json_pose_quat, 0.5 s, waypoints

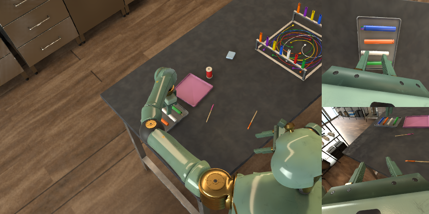R 378 124 105, -1 87 -50, 100 1 0, 60. L 517 541 72, -10 11 -99, 72 69 0, 37. Camera -343 149 1399, 53 26 -81, 23 -96 -16
{"right": {"position": [0.378, 0.124, 0.105], "rotation": [0.355, -0.609, -0.615, -0.353], "gripper": 0.060}, "left": {"position": [0.517, 0.541, 0.072], "rotation": [0.068, -0.392, -0.917, -0.030], "gripper": 0.037}}

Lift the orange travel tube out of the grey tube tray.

{"right": {"position": [0.377, 0.124, 0.105], "rotation": [0.355, -0.612, -0.614, -0.350]}, "left": {"position": [0.502, 0.566, 0.072], "rotation": [0.072, -0.783, -0.610, -0.091], "gripper": 0.043}}
